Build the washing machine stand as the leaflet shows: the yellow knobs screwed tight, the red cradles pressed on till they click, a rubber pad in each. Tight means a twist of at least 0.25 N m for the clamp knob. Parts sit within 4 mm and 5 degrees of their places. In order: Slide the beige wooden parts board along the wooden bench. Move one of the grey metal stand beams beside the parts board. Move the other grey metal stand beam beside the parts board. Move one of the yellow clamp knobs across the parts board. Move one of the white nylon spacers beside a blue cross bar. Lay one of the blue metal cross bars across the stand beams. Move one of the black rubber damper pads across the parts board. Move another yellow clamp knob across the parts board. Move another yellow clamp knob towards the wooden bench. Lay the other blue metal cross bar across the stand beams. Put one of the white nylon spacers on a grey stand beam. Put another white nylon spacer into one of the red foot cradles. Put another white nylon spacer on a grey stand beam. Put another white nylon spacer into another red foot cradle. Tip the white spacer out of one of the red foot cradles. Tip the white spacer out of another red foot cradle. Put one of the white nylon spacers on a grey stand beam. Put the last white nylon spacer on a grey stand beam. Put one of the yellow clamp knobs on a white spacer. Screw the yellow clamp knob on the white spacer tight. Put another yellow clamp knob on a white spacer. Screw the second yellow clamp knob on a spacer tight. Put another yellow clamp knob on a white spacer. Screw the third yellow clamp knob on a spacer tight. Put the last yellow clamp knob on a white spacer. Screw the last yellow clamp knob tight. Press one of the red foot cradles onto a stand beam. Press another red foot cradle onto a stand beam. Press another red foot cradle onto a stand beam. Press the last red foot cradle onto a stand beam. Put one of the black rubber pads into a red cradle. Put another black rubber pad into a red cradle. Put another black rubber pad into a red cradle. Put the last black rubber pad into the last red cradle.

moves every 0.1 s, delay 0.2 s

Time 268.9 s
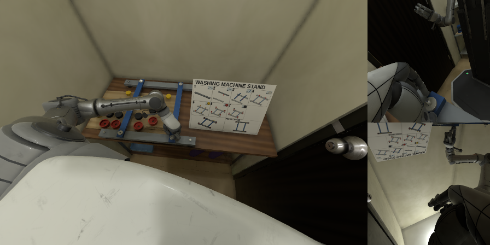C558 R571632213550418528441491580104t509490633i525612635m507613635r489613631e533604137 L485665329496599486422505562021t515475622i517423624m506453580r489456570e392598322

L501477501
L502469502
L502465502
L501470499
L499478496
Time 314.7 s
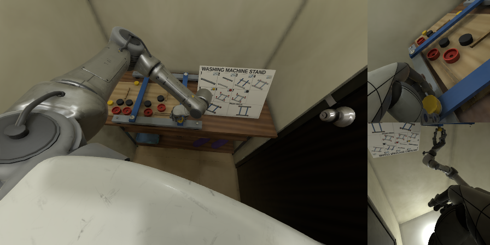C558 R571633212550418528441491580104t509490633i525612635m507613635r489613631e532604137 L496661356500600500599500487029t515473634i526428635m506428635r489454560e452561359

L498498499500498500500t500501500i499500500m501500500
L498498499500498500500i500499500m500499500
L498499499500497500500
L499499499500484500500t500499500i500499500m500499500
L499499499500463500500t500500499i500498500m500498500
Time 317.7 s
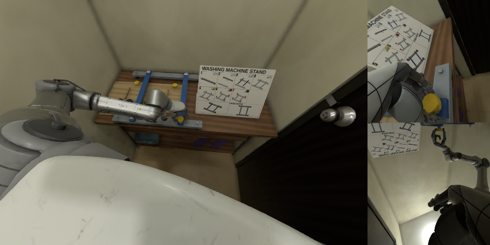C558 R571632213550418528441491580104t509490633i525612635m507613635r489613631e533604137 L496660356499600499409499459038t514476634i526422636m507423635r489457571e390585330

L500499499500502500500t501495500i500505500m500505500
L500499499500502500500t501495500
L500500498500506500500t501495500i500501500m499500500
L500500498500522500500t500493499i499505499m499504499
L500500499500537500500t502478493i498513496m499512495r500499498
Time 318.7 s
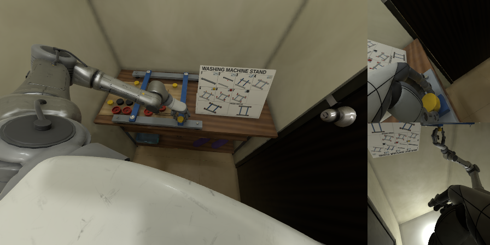C558 R571632212550418528441491580104t509490633i525612635m507613635r489613631e533604137 L496661356500600500401500512027t515469634i526425635m506426635r489456568e401562345

L499498500499537501500t502470488i496520494m499519493r500499497
L499498499499542501500t502472490i496518495m499517494r500499497
L500498499499544500500t502474490i497517495m500516494r500499497
L500498499499530500500t501475491
L500498498500512501500t501476492i498516496m500515495r500499498
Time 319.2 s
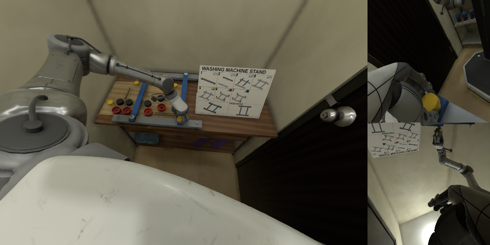C558 R571632212550418528441491580104t509490633i525612635m507613635r489613631e533604137 L496661357500600500426500567027t515469634i526425635m506426635r489455563e412562351

Lt500479493i498514496m500513495
Lt501476492i498515496m500514495r499499499
L499498499500503500500t501475491
L499498498500516501500t501475491i498515496e514500505
L500498498500531501500t501474491r500499500
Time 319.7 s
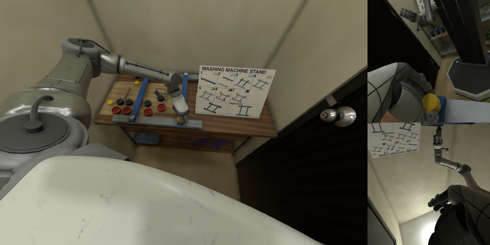C558 R571632212550418528441491580104t509490633i525612635m507613635r489613631e532604137 L496661356500600500446500584028t515470634i526425635m506426635r489454561e417564353

L500498498500539501500t501473491i498516496m500515495e535503510
L500498497500541500500t501473491
L500498497500541501500t501473491
L500498498500538501500t501473491i498514496m500513495e532500506
L500498499500525501500t501474491i498513496m500511495
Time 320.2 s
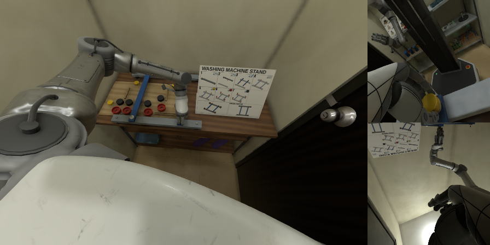C558 R571632212550418528441491580104t509490633i525612635m507613635r489613631e532604136 L496661356501600500494500600028t515470634i526426635m506427635r489453560e429565356

Lt500476492i498512496
Lt500477493i498512497m500510496
Lt500477493
Lt500482495i499510498m500508497
Lt500494499i500504499m500503499
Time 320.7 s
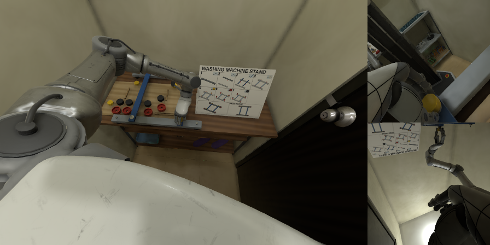C558 R571632212550418528441491580104t509490633i525612635m507613635r489613631e532604137 L496661356500600499529501596028t515471634i525426635m506427635r489453560e437566358

Lt500501500i500500499m501500500
Li500499500m500499500
L499498499i500499500
Lt500500499i500499500m500499500
Lt500502500i500497500m500497500
Lt500503500m501496500
Li500499500
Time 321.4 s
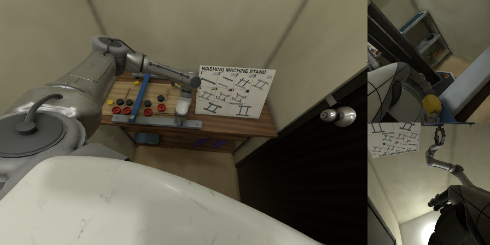C558 R571632212550418528441491580104t509490633i525612635m507613635r489613631e533604137 L496660356500600500530501596033t515474634i526424635m506425636r489453560e438566358

Lt500502500m500499500r500502503
Lr500501505
Lm500501500r500501506
Lr500501506
Lr501501505
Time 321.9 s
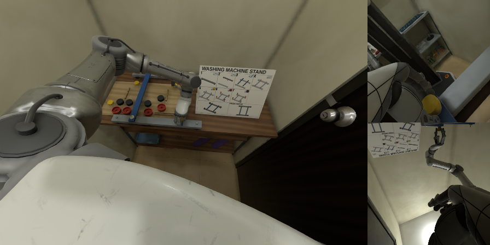C558 R571632212550418528441491580104t509490633i525612635m507613635r489613631e533604137 L496660356500600500530501595038t514476634i526422635m506422636r489454564e438565358

Lr501502504
L500499499500501500500t500499500i500502500m500502500
Lt501495500i500505500m500505500
L500499499501502500500i500505500m500505500
L500500499501502500500t501496500i500505500m500506500
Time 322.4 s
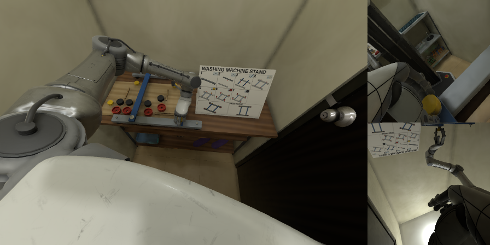C558 R571632212550418528441491580104t509490633i525612635m507613635r489613631e533604137 L496660356500600499530501595036t514476634i526423635m506424636r490457571e438566358

L500500499500505500500t500494499i500504499m500504498
L499500499500518500500t502478493i498511496m500511495r500499498
L500500500500532500500t504463486i497518494m500517492r500500497
L500499500500539500500t504462484i498520493m500518492r500500497e524497503
L499498499500537500500t504461484i498522493m500519492r500500497
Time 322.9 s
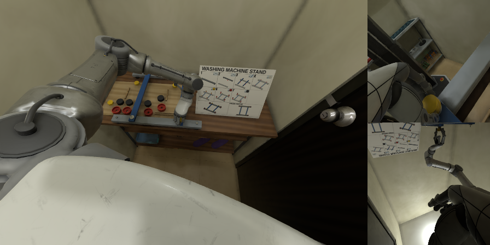C558 R571632212550418528441491580104t509490633i525612635m507613635r489613631e533604137 L496661356500600500547500588028t515472634i525426635m506428635r490456570e440566358

L499499499501525500500t504462484r500500497
Lt504463484i498521493m500518492r500500497
Lt503466486i498519494m500516493r500500497
Lt502470489i499518495m501514495r500499497
Lt501478493i499513497m501511496r500500498
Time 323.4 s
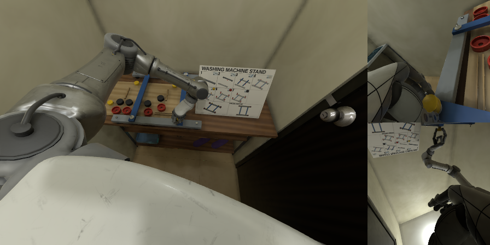C558 R571632212550418528441491580104t509490633i525612635m507613635r489613631e532604137 L496660356500600500578500562027t515471634i525426635m505428635r490456565e447565359

Lt500492498i500505499m501504499r500500501
Lt500501500i499500500m500500499
L499499500i500499500m500499500
hold
L499499500500501500500t500500499i500499500m500499500
Lt500502500i500498500m500497500
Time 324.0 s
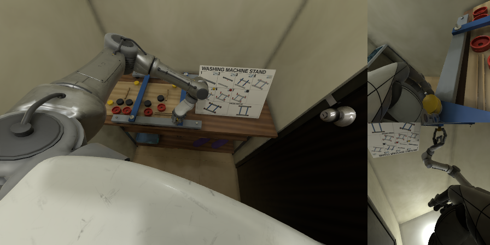C558 R571632212550418528441491580104t509490633i525612635m507613635r489613631e532604137 L496660356500600500579500561031t515473634i525424635m505427635r490456564e447565359

Lt500503500i500496500m500496500
Li500498500
Lr500500502
Lt500501500i500502500m501500500r500501504
Lr500501505
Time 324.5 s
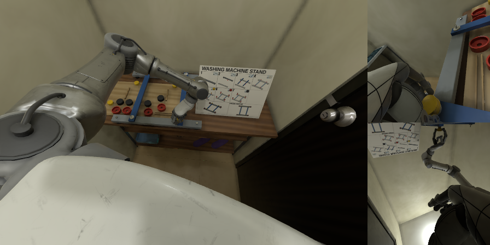C558 R571632212550418528441491580104t509490633i525612635m507613635r489613631e532604137 L496660356500600500579500561038t514476634i525421636m505423635r490456564e447564359

Lm501500500r500500504
L500498499i501500500m501500500
L500492499r500500502
L500484500
L501475502
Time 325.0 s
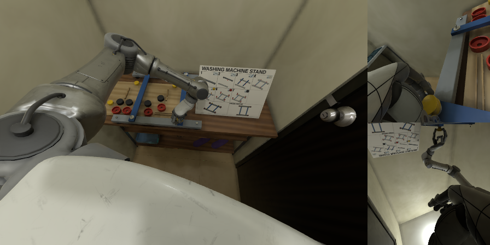C558 R571632212550418528441491580104t509490633i525612635m507613635r489613631e532604137 L496660356500600500579500561038t514476634i525422636m506422635r490457570e447564359

L502470503
L500473500
L498480496
L498489496
hold
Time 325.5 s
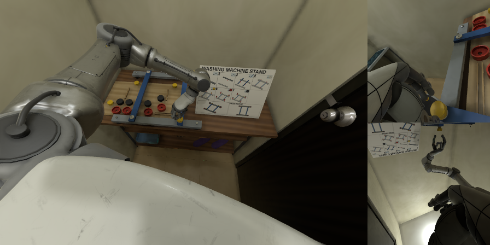C558 R571632212550418528441491580104t509490633i525612635m507613635r489613631e532604137 L496649357500600500579500561038t514476634i526422636m507422635r490457571e445557360

hold
hold
L509498500503498497500e504495501
L520496502507495493500e504494501
L532494506511492488500
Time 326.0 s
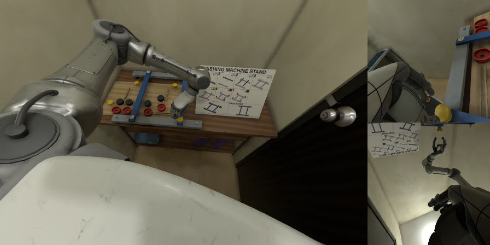C558 R571632212550418528441491580104t509490633i525612635m507613635r489613631e532604137 L496646356500600500579500561038t514476634i526422636m507422635r490457571e444556360

L541491510513489484500
L548488514514486481500
L553483516514484479500
L553478517513483478500
L552473517512483477500
